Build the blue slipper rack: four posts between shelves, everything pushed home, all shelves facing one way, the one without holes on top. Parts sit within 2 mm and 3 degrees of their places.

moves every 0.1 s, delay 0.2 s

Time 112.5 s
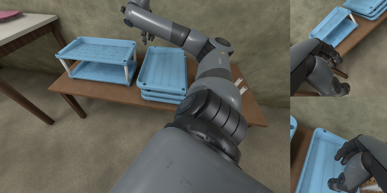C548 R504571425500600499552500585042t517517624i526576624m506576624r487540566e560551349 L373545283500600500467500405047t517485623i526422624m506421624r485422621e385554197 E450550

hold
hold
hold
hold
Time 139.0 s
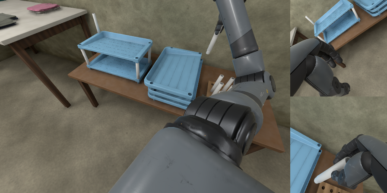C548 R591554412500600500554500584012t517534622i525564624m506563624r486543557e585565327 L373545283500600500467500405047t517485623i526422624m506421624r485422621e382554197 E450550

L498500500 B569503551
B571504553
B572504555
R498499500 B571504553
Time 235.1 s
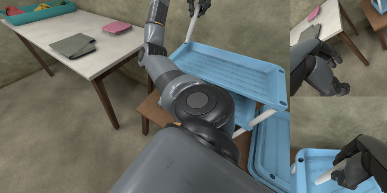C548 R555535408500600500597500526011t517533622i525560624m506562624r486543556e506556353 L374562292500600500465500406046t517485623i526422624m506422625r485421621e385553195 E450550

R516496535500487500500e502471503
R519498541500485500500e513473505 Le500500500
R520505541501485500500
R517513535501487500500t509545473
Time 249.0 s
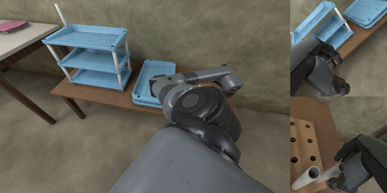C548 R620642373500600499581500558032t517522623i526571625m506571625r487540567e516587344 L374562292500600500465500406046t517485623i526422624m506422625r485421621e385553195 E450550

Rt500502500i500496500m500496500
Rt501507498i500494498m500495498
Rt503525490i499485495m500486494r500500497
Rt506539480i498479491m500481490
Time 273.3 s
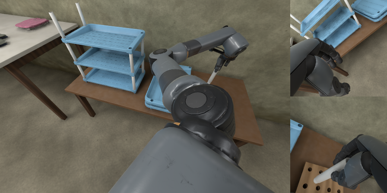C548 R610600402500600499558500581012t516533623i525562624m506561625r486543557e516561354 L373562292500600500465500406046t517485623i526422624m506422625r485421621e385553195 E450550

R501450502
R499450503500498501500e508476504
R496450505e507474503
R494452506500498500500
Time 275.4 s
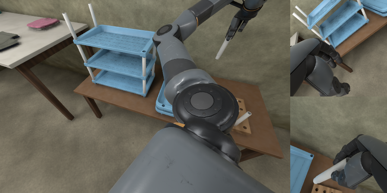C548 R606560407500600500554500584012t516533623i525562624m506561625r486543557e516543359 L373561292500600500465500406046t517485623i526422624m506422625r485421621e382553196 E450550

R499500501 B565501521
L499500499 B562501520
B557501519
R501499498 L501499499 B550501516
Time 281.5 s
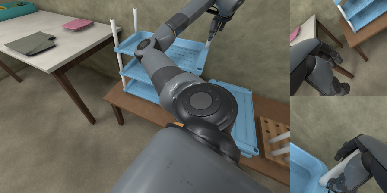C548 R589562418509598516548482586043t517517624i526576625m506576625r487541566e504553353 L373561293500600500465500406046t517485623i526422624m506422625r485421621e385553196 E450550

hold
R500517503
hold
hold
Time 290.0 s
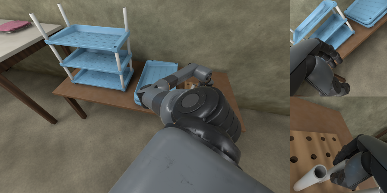C548 R599644396500600500586500552015t517530623i525561625m506562624r487541566e504592335 L373562292500600500465500406046t517485623i526422624m506422625r485421621e385554195 E450550

Ri498480492m500481491r500500497
Rt505533485i498481493m500482492r500500497
R500498500t504529487i499483493m500484492
R500489500t504525490i499485495m500486494r500500497
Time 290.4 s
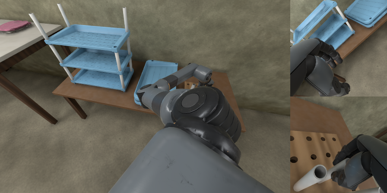C548 R599644396501600500586499552012t516533622i525561625m506562624r487541562e504592335 L373562292500600500465500406046t517485623i526422624m506422625r485421621e385554195 E450550

R500478500t504528489i499484494m500485493
R500466499t507542477i498476489m500477488r500501497
R500457499t508546472i498473487m500475486e495482511
R500451500t508548470i498471486m500473485
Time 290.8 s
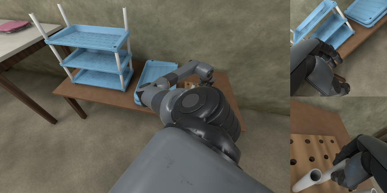C548 R598636396500600500586499552012t517533623i525561625m506562624r487541559e503589337 L373562292500600500465500406046t517485623i526422624m506422625r485421621e385554195 E450550

R500447500r500501499
R500446500
R500446500
R500446501
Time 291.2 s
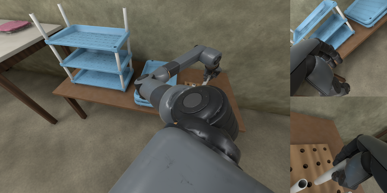C548 R598614396501600500586499552011t514533623i525559624m506562625r486542557e502581342 L373562292500600500465500406046t517485623i526422624m506422625r485421621e385554195 E450550

R498446501500499500500
R493447501500496500500e500472512
R488448503500493500500t513548470i498474487m500472484e497472510
R479451505500492500500
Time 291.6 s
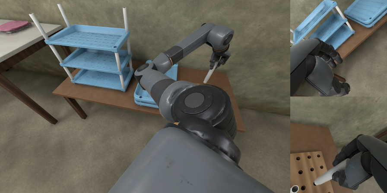C548 R597590397501600500584499554011t513533623i525559624m506562625r486542557e502571347 L373562292500600500465500406046t517485623i526422624m506422625r485421621e385554195 E450550

R471456507499491500500
R464462508499491500500
R459467509500492501500
R455471510500492501500
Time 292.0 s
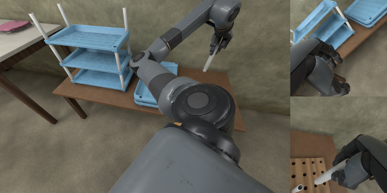C548 R585571399501600500577500564011t516532623i525559624m506561625r486542557e497561348 L373562292500600500465500406046t517485623i526422624m506422625r485421621e385553195 E450550

R453475511500492500500
R451480512500492500500
R450483512500493501500
R450486512500494501500
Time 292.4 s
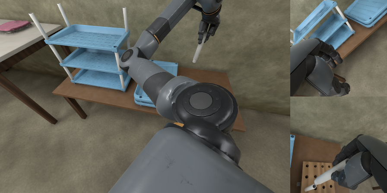C548 R565560404501600500569500573011t516532623i525559624m506561625r486542557e488557344 L373562292500600500465500406046t517485623i526422624m506422625r485421621e385553195 E450550

R449488512500494500500
R448490513500494500500
R448492512500494501500
R448494512500494501500e483494485
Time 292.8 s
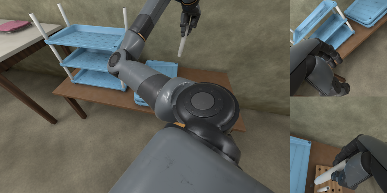C548 R543554409501600500562500579011t516532623i525559624m506561625r486542557e479556338 L373562292500600500465500406046t517485623i526422624m506422625r485421621e385553195 E450550

R448495512500495500500
R447496512500495500500
R448496512500495500500
R450491511500494501500
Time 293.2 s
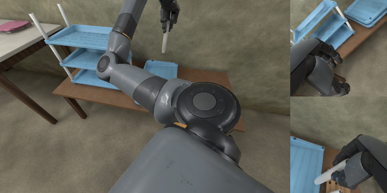C548 R520552414501600500555500583011t516532623i525559624m506561625r486542557e473555332 L373562292500600500465500406046t517485623i526422624m506422625r485421621e385554195 E450550

R452484510500492501500
R454476509500490501500
R456471508501489500500
R455473508501489500500
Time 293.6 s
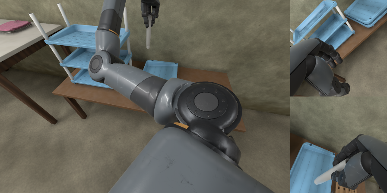C548 R499546419500600499546501589011t516532623i525559624m506561625r486542557e470550329 L373562292500600500465500406046t517485623i526422624m506422625r485421621e385554195 E450550

R452478508500489501500
R450484508500489501500e498477497
R449489508500490500500
R449497508501491500500
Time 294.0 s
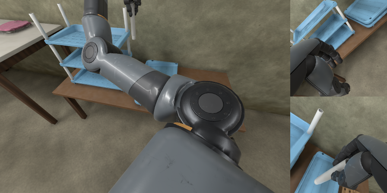C548 R478536423501600499530500595011t516532623i525559624m506561625r486542557e469540329 L373562292500600500465500406046t517485623i526422624m506422625r485421621e385554195 E450550

R454507508501492501500
R471520506500495501500
R488528503500498501500
R498521501
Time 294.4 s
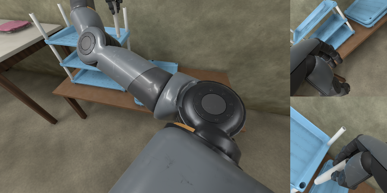C548 R460539426501600500520500598011t516532623i525559624m506561625r486542557e470537328 L374562292500600500465500406046t517485623i526422624m506422625r485421621e385554195 E450550

R500508500t512549469i498473486
hold
hold
R496502495501500500500
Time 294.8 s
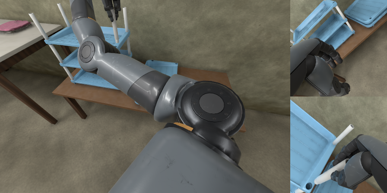C548 R459544426500600500519500598011t518532623i525560625m506560624r486542557e468541327 L373562292500600500465500406046t517485623i526422624m506422625r485421621e385554195 E450550

R491505490
R489506488501500500500
R492505490
R497506495t507548470i498472486m500475484
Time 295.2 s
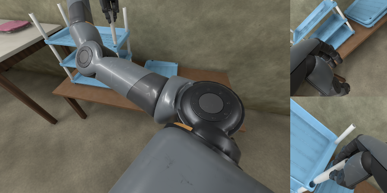C548 R456546423500600501519499598011t520532623i525560625m506559624r486542557e466544324 L374562292500600500465500406046t517485623i526422624m506422625r485421621e385554195 E450550

R500507500
R502507502
R502506501
R501506500
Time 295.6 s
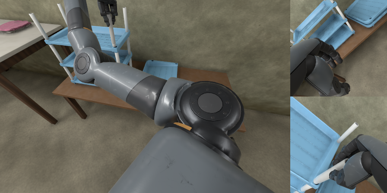C548 R455549422500600501519499598011t520532623i525560625m506559624r486542557e465546323 L373562292500600500465500406046t517485623i526422624m506422625r485421621e385554195 E450550

R500507500t506548470
R500508501
Re498500496
hold
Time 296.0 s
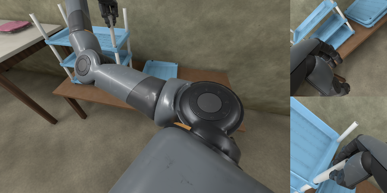C548 R455549422500600502519498598011t520532623i525560625m506559624r486542557e465547323 L373562292500600500465500406046t517485623i526422624m506422625r485421621e385554195 E450550

hold
R499504502
R499501502t505548470
R501500501
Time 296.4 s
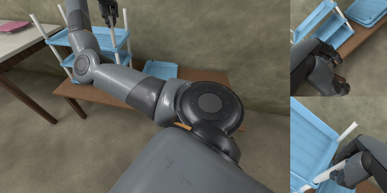C548 R455549422500600502519498598011t520532623i525560625m506559624r486542557e465546323 L373562292500600500465500406046t517485623i526422624m506422625r485421621e385554195 E450550

R502499499
hold
R501501499
R500503500
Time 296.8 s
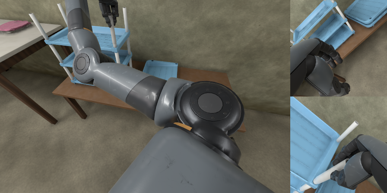C548 R456549422500600501519499598011t517532623i525560625m506560625r486542557e465546322 L373562292500600500465500406046t517485623i526422624m506422625r485421621e385554195 E450550

R500505500
R500507500
R500509501
R500510501
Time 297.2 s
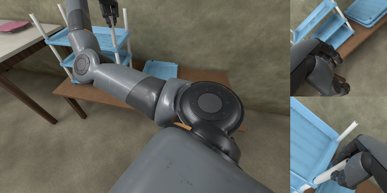C548 R456549422500600502519498598011t517532623i525560625m506561625r486542557e465547322 L373562292500600500465500406046t517485623i526422624m506422625r485421621e385554195 E450550

hold
hold
hold
R499505502
R499501502
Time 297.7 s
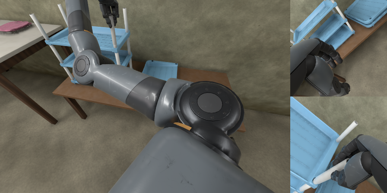C548 R456549422500600502519498598011t517532623i525560625m506561625r486542557e464547322 L373562293500600500465500406046t517485623i526422624m506422625r485421621e385554195 E450550

R499500502
R499499502
R500500501
R500501500
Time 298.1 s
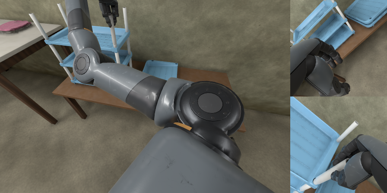C548 R456549422500600501519499598011t516532623i525560625m506561625r486542557e465546322 L373562292500600500465500406046t517485623i526422624m506422625r485421621e385554195 E450550

R500504500
R500506500
R500508500
R500507500t508547471m500473483
